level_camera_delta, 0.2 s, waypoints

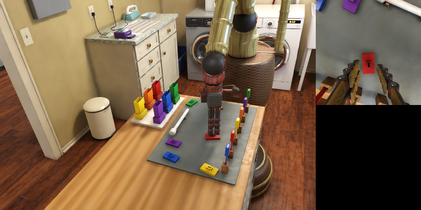R 160 642 832, 0 100 0, 5 0 100, 40. Base. Camera 708, -5 53 85, 100 10 0

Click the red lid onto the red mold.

R500517500500500500486 B500500500
